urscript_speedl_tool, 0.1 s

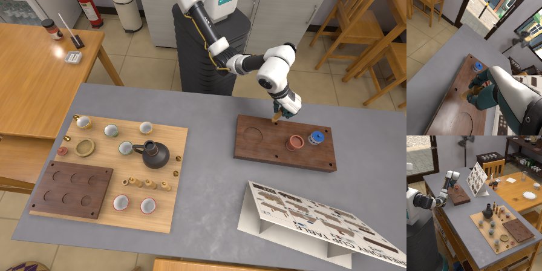R 317 618 379, 0 100 0, 98 0 -20, 14, tips 17 32 124, 24 60 126, 7 61 125, -10 43 56, -22 42 51. Base. Camera 791, 2 91 40, 100 -3 0

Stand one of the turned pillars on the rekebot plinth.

speedl(in_tool([0.047, 0.075, 0.016, 0.03, 0.01, -0.21]), a=5)
rq_move(255)
set_thumb([0.000, 0.000, 0.000])
set_index([0.000, 0.000, 0.000])
set_middle([0.000, 0.000, 0.000])
set_ring([0.000, 0.000, 0.000])
set_little([0.000, 0.000, 0.000])
set_base([0.000, 0.000, 0.00])
